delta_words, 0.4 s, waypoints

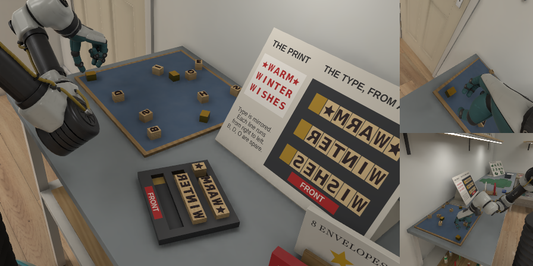R -272 558 1026, 0 100 0, 61 0 79, 32, tips 15 23 124, 24 70 125, 7 71 125, -10 40 66, -21 39 60. Base. Camera 635, 4 60 80, 100 -6 0

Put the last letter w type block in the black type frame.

R right 66 away 28 tipaway 3 cw 22 tipleft 3 open 1t500500500i500499500m500500500r500499500l499500500 B500500500
